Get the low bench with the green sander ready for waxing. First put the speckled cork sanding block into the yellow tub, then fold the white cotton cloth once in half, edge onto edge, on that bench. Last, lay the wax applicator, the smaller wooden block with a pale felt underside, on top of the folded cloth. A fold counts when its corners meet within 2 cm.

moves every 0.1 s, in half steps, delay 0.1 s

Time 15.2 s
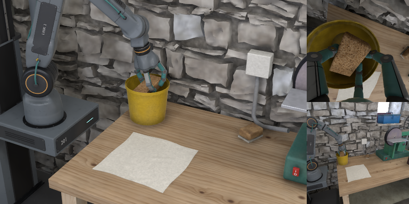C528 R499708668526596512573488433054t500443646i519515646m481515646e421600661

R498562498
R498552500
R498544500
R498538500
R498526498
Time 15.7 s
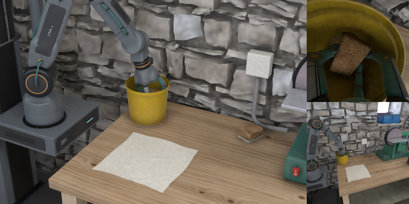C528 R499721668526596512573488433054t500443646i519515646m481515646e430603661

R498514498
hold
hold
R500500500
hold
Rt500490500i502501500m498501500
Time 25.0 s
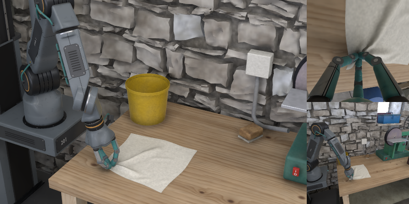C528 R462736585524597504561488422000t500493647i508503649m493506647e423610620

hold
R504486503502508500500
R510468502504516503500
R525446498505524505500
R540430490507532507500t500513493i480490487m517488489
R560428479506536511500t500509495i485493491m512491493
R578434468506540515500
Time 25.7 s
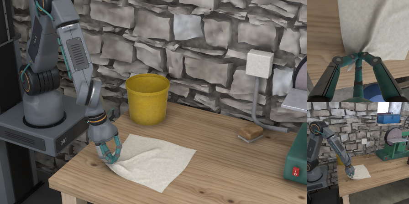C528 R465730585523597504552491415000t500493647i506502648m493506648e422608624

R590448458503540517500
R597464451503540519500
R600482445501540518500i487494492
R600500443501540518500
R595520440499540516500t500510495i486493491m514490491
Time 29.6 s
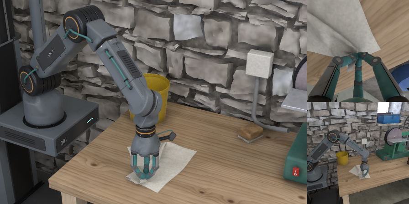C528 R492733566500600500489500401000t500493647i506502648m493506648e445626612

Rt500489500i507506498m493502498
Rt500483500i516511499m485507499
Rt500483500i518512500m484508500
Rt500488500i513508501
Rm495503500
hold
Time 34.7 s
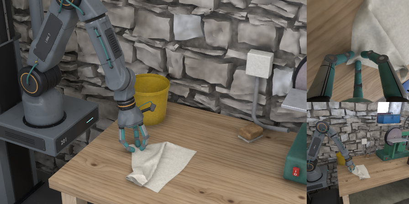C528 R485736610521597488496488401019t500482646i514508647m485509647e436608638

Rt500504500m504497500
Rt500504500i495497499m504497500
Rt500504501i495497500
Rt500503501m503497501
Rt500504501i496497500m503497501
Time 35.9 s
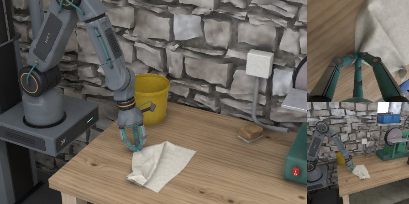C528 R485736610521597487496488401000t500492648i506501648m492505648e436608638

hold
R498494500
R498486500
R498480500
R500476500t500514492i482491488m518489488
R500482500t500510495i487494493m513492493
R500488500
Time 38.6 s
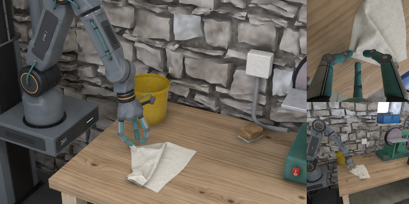C528 R484729610520597488499488401030t500477647i520511647m480512646e430605641

R489488506498458514500
R489494506498456514500
R489496506498454514500
R487498506500454512500
R487498506500454512500
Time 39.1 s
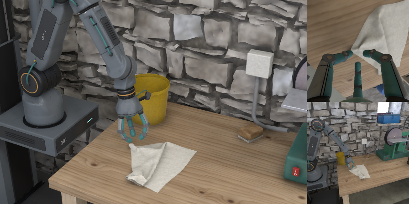C528 R482727612514599491528487405030t500477647i520511647m480512646e429604642

R487498506500454512500
R489498506500454512500
R487498506502454512500
R487500506502454512500
R487500506504454511500
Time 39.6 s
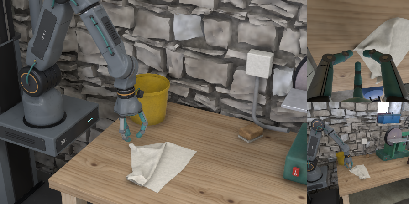C528 R479726613508600495557491418030t500477647i520511647m480512646e429605642

R489498506504456511500
R489498506504456511500
R489498506503460509500
R491500505503468507500
R493500503503478505500
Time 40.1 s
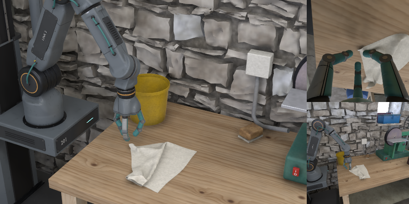C528 R477726614502600499579498439030t500477647i520511647m480512646e430605641

hold
hold
hold
hold
hold
R507510497
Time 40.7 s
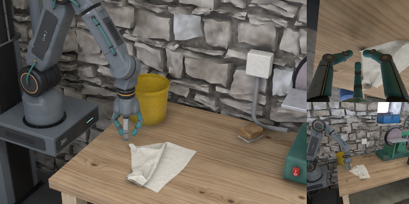C528 R476727615500600500585500447030t500477647i520511647m480512646e430605641

R515524494
R517538495
R513542494
R507542497
R502536498
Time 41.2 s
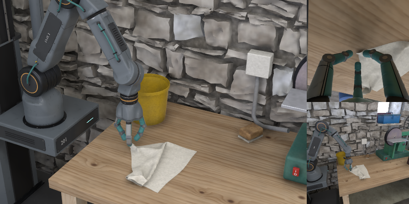C528 R478732614500600500585500447030t500477647i520511647m480512646e435608639

R500526500
hold
hold
hold
hold
Rt500505500i496497500m504498500
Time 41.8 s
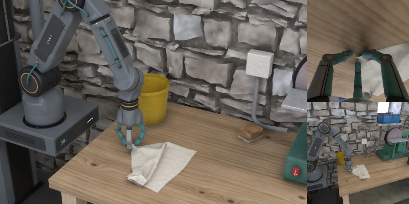C528 R479736614500600500585500447030t500477647i520511647m480512646e438610637

hold
Rt500505500i495497500m504498500
Rt500505500i495497500m504498500
Rt500505500i495498500m504498500
Rt500505500i495497500m504497500
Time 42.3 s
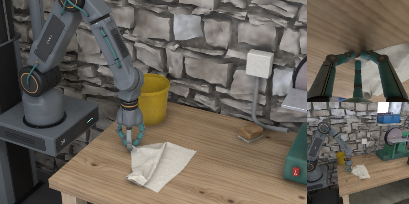C528 R479736614500600500585500447017t500484647i514508647m485509646e438610637

Rt500505500i495497500m504497500
Rt500505500i495497500m504497500
Rt500505500i495497500m504498500
Rt500505500i494497500m504498500
Rt500506499i494497499m505497499
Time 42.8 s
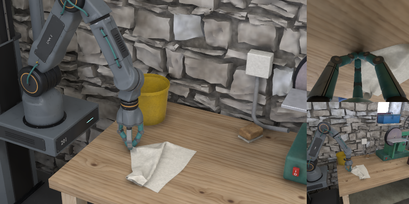C528 R479736614500600500585500447005t500491647i508505648m489506647e438610637

Rt500507499i493496498m506496499
Rt500503499i493495498m506496499
Ri497497498m505496499
Rm506496499
Rm507496499
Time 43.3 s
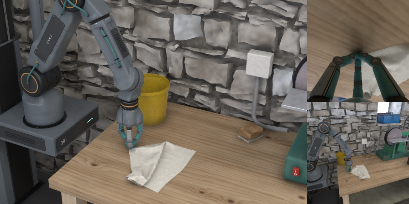C528 R479736614500600500585500447000t500491648i505504649m493504648e438610637

Rt500507497i493495496m506496496
Rt500513493i485491490m513492490
R500500500t500519489i477487484m520488484
Rt500520488i476485482m522486482
Rm522486483
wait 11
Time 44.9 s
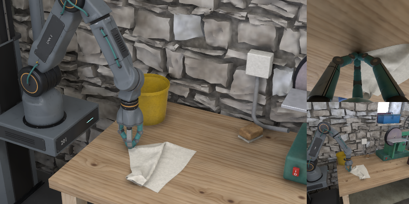C528 R479736614500600500585500447000t500492648i503504647m493502647e438610637

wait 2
R501480496500494500500
R506458491500486500500
R516432486500478500500
R531416483500472500500
R550412480500468500500
R568418478500466500500
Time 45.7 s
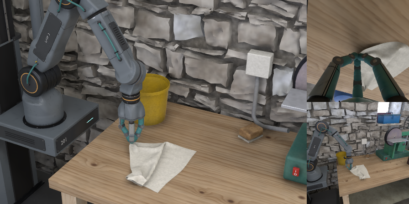C528 R481728612500600500589500455000t500492648i503504647m493502647e434608639

R584432479500466500500
R596450481500466500500i478486483
R604470484500466500500
R609488487500468500500
R611506489500468500500
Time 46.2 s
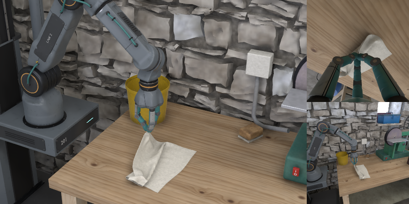C528 R497715608500600500597500477000t500492648i503503647m493502648e439610639

R608522493500468500500
R602542496500468498500
R593558501500468498500
R579572502500468498500
R564578506498468498500
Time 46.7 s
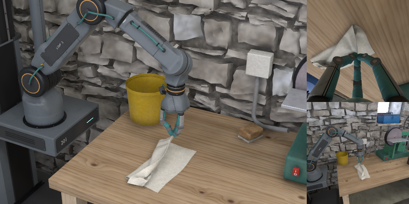C528 R518720607499600500600501499000t500492648i503503647m493502648e454621635

R543572507498472498500
R527560508500478498500
R515538506500486498500
hold
hold
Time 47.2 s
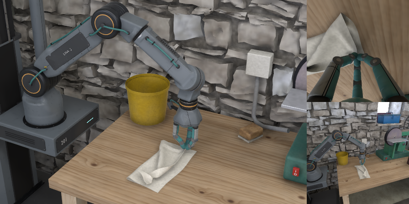C528 R527734608500600500599500516000t500492648i503503647m493502648e464631633

hold
R498500500
hold
R498496500
R501486496
R505474493
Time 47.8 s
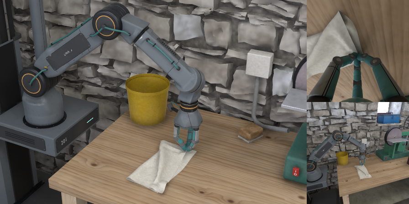C528 R527735608500600500598500518000t500492648i503503647m493502648e465631633

R512476490
R516486488
R518504491
R513516492
R509516495
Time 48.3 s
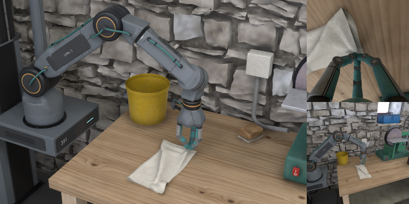C528 R530732606500600500598500517000t500492648i503503647m493502648e465632633

hold
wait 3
Rt500517490i482488486m520490486
Rt500503495i497496494m506498493
Rt500487498i514506499m490508498
Rt500482498i520510500m484511499
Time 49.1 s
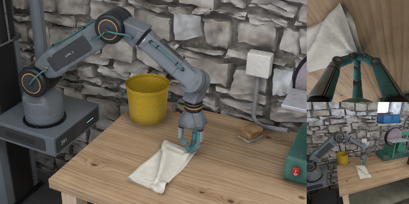C528 R531734606500600500598500517000t500491648i503503646m492502647e467634632

Rt500481500i522511501m483513501
Rt500490500i513507501m489507501
Rt500498501i505503501m496503501
hold
hold
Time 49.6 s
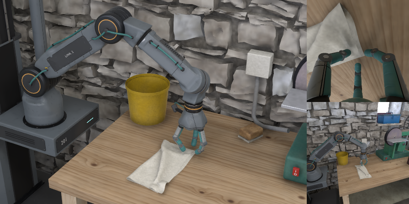C528 R531734606500600500598500517039t500472646i524514646m476514646e467634632

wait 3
R498488500
R498474500
R498454500
R500436500
R500422500
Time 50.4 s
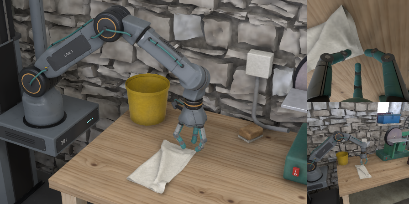C528 R531730606500600500598500518039t500473647i524514647m476514647e466633632

R500414500
R498420500
R498430502
R498450500
R498470500
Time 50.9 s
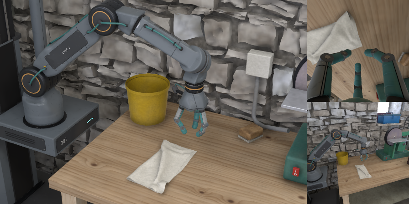C528 R531716606500600500598500517039t500473647i524514647m476514647e462628634

hold
hold
hold
hold
R483504489500508500500
R466510474500516500500
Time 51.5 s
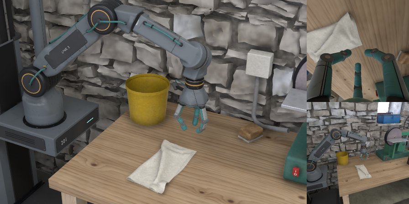C528 R531713606500600500598500517039t500473647i524514647m476514647e461627634

R441518452500528500500
R421524437500536500500
R405528424500542500500
R397530419500546500500
R394532416500548500500
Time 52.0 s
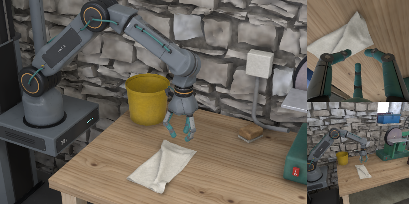C528 R520717597500600500600500500039t500473647i524514647m476514647e455624630

R394532416500550500500
R394534416500550500500
R394534418500550502500
R397538425500546502500
R403542436500540502500
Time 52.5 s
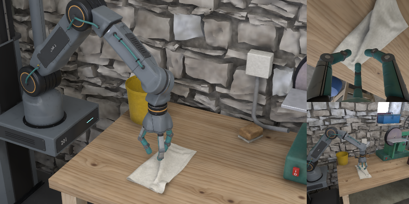C528 R500724581501600500594500467039t500473647i524514647m476514647e446620622

R419548461498528500500
R438550484498516500500
R455544503
R468534511
R471520514
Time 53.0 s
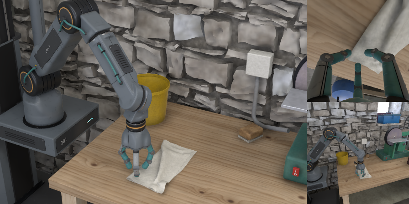C528 R484733573500600500587500450039t500473647i524514647m476514647e441620616

R475506514
R478484513
R489460508
R508436503
R527422498
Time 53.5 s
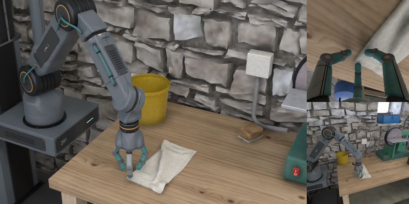C528 R480734576500600500586500450039t500473647i524514647m476514647e438618617

R537422496
R537434494
R527456496
hold
hold
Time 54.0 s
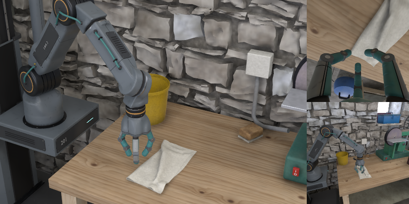C528 R486720575500600500586500450039t500473647i524514647m476514647e437616621

hold
hold
Rt500491500i496498500m504497500
Rt500485502
Rt500485502m503498500
Rt500485501
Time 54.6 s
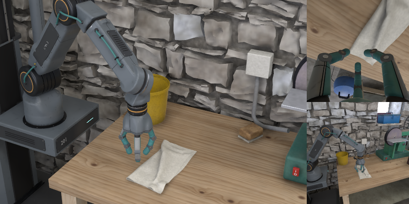C528 R486719575500600500586500450040t500466647i522512647m479512647e437616621

Rt500485500
Rt500485500
Rt500485499
Rt500485498
Rt500488498
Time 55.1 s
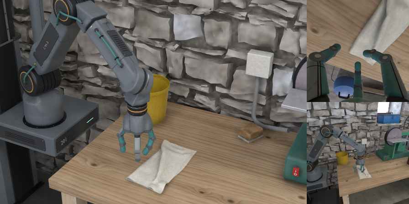C528 R486719575500600500586500450053t500442649i520512647m480512647e437616621

Rt500491499
Rt500494500
Rt500495500
Rt500495500
Rt500495499
